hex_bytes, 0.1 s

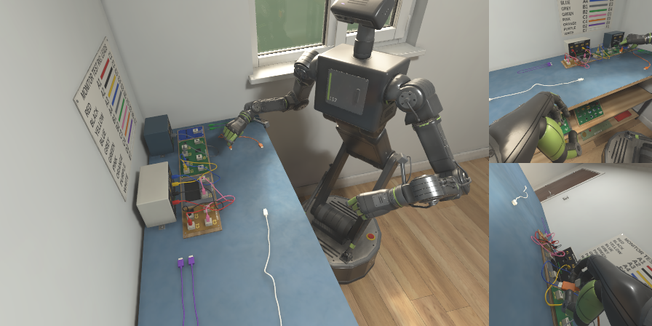R -145 808 1081, -60 73 -33, -18 -52 -83, 4, tips 18 33 107, 20 59 109, 7 45 62, -10 43 56, -22 42 51. L 313 761 650, -7 86 50, 99 0 13, 15, tips 17 -26 107, 17 -68 108, 7 -44 74, -10 -40 66, -21 -39 60. Base. Camera 898, -6 65 76, 100 9 0

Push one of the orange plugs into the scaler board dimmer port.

7748858A983176D695FFF800800800800800800800800800800800800800800800800800800800800800D61800800800800800800800800800800800800800800800800800800
